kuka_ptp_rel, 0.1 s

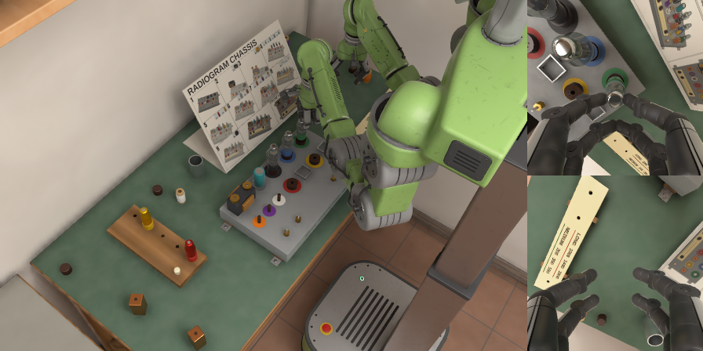R joints 20 -11 53 72 116 153 62, 458 -333 149, 0 0 -100, 83 56 0, 42, tips 18 -29 146, 18 29 147, -18 29 146, -18 -29 147. L joints -39 1 61 44 131 134 -51, 449 -101 154, 0 -1 -100, 76 -64 1, 16, tips 18 16 145, 18 -17 145, -18 -3 144, -18 7 144. Torso joints 826. Base. Camera -86 834 1341, 35 -47 -81, -79 -61 1

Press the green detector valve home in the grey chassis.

R: PTP_REL {A1 0.01, A2 0.05, A3 0.01, A4 -0.05, A5 -0.01, A6 0.01, A7 -0.02}
R: GRIP(41.7)
L: PTP_REL {A1 0.01, A2 0.16, A3 -0.62, A4 0.12, A5 0.41, A6 -0.60, A7 0.39}
L: GRIP(1.2)
L: SET_thumb({thumb_x -0.2, thumb_y -1.2, thumb_z -1.1})
L: SET_index({index_x 0.0, index_y 2.1, index_z -2.1})
L: SET_middle({middle_x 0.0, middle_y 1.3, middle_z -2.1})
L: SET_ring({ring_x 0.0, ring_y -2.0, ring_z -2.0})
